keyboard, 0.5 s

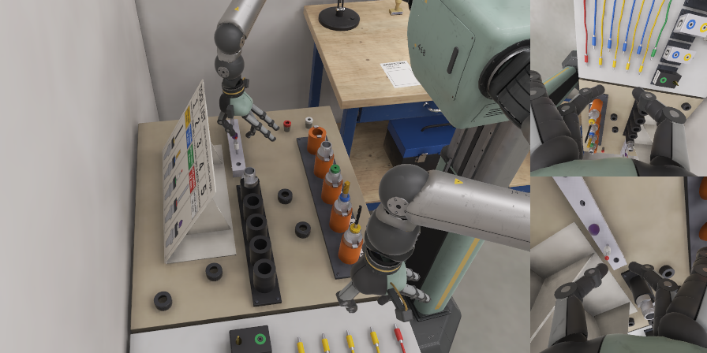R -65 963 1039, 9 100 -2, 97 -9 -23, 30, tips 0 -25 145, 23 102 129, 0 22 146, -23 102 129. L 195 817 424, 1 100 1, -97 1 -24, 40, tips 0 30 145, 23 -102 129, 0 -28 146, -23 -103 129. Base. Camera 1951, 1 74 67, 100 -1 0

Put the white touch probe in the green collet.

R> a12 f5 w11 e2
